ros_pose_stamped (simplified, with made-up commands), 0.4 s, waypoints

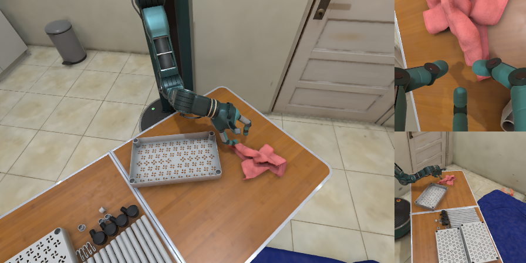R 451 370 768, -5 50 -87, 7 -86 -50, 35, tips 0 -26 153, 23 13 152, -23 13 152. Camera 904 305 1394, -58 -11 -81, -14 99 -3
pose: {position: {x: 0.4510, y: 0.3700, z: 0.7684}, orientation: {x: -0.965, y: -0.042, z: 0.014, w: 0.259}}
gripper: {position: 0.0353}
thumb: {thumb_x: 0.0000, thumb_y: -0.0257, thumb_z: 0.1525}
index: {index_x: 0.0226, index_y: 0.0130, index_z: 0.1525}
middle: {middle_x: -0.0226, middle_y: 0.0131, middle_z: 0.1524}

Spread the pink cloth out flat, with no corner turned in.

pose: {position: {x: 0.4778, y: 0.4163, z: 0.7634}, orientation: {x: -0.968, y: -0.026, z: -0.017, w: 0.248}}
gripper: {position: 0.0381}
thumb: {thumb_x: 0.0000, thumb_y: -0.0274, thumb_z: 0.1525}
index: {index_x: 0.0235, index_y: 0.0140, index_z: 0.1525}
middle: {middle_x: -0.0236, middle_y: 0.0140, middle_z: 0.1524}
